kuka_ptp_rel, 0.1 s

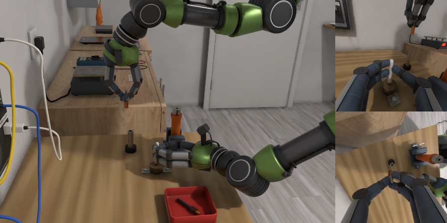R joints -20 27 71 -16 -65 -157, 656 -48 176, -7 -5 -100, -100 4 6, 0, tips 0 -8 144, 12 8 146, -12 1 143. L joints -10 2 47 120 -55 -47, 559 42 65, 96 -27 -7, -27 -96 0, 2, tips 0 9 144, 12 -10 146, -12 -10 146. Torso joints 706. Camera 544 773 491, 0 -92 -40, -100 -1 4

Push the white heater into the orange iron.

R: PTP_REL {A1 0.01, A2 0.02, A3 -0.05, A4 0.01, A5 0.02, A6 0.00}
L: PTP_REL {A1 -0.05, A2 -1.83, A3 4.93, A4 -2.32, A5 0.94, A6 3.54}
L: GRIP(0.4)
